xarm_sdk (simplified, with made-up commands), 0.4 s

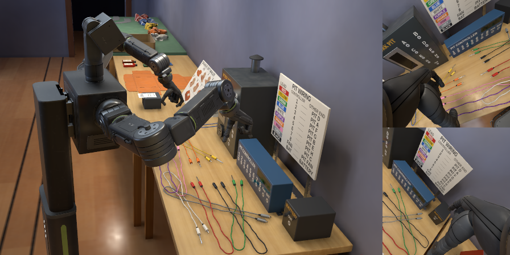R 434 -368 399, 0 0 -100, 100 0 0, 61, tips 13 -11 103, 13 89 104, 5 36 63, -8 33 56, -18 33 50. L 423 171 302, -27 -10 -96, -96 2 27, 32, tips 13 -8 94, 13 -69 92, 5 -36 62, -8 -33 56, -18 -33 50. Base. Camera -261 -1396 994, 41 81 -42, 90 -43 5
right.set_servo_cartesian([433.6, -367.7, 399.4, -179.9, -0.1, 90.0])
right.set_gripper_position(638)
right.move_thumb(12.7, -10.6, 103.2)
right.move_index(12.8, 88.8, 103.9)
right.move_middle(4.8, 36.2, 62.9)
right.move_ring(-8.5, 33.4, 56.2)
right.move_little(-17.7, 33.1, 50.4)
left.set_servo_cartesian([423.3, 170.9, 302.1, 164.4, -5.6, -89.5])
left.set_gripper_position(343)
left.move_thumb(13.1, -7.5, 94.1)
left.move_index(13.2, -68.7, 92.4)
left.move_middle(4.9, -36.5, 62.3)
left.move_ring(-8.5, -33.4, 55.6)
left.move_little(-17.7, -32.6, 50.1)
base.move(0.0, 0.0, 0.0)

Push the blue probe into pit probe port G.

right.set_servo_cartesian([433.5, -367.7, 399.3, -179.9, 0.0, 90.0])
right.set_gripper_position(641)
right.move_thumb(12.5, -10.3, 103.3)
right.move_index(12.7, 88.9, 104.2)
right.move_middle(4.8, 36.2, 62.8)
right.move_ring(-8.5, 33.4, 56.0)
right.move_little(-17.5, 33.2, 50.5)
left.set_servo_cartesian([444.5, 263.1, 235.2, 161.7, -4.6, -94.7])
left.set_gripper_position(184)
left.move_thumb(14.2, -16.9, 90.5)
left.move_index(14.6, -57.7, 91.3)
left.move_middle(4.9, -36.5, 62.2)
left.move_ring(-8.6, -33.8, 55.6)
left.move_little(-18.1, -32.9, 50.9)
